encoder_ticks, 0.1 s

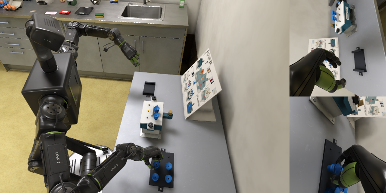R joints 60 77 -85 122 31 -41 16, 458 -319 38, 34 -36 -87, 72 70 0, 17, tips 15 24 124, 15 69 125, 7 43 74, -10 40 66, -22 39 60. L joints 55 92 -51 124 96 -46 -50, 430 328 200, 50 18 -85, -34 94 0, 39, tips 16 -20 124, 23 -73 125, 7 -74 125, -10 -40 66, -21 -39 59. Torso joints 451. Base. Camera 333 -746 938, 11 71 -70, 99 -14 1
2732,2921,1086,3431,2402,1577,2231,17,15,24,124,15,69,125,7,43,74,-10,40,66,-22,39,60,2678,3094,1471,3459,3142,1526,1484,39,16,-20,124,23,-73,125,7,-74,125,-10,-40,66,-21,-39,59,451,0,0,2048

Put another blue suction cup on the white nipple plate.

2730,2921,1085,3429,2401,1579,2231,13,15,27,124,15,65,125,7,43,74,-10,40,66,-21,39,60,2678,3093,1471,3459,3142,1526,1484,38,16,-20,125,23,-73,125,6,-73,125,-10,-40,66,-21,-39,59,451,0,0,2048
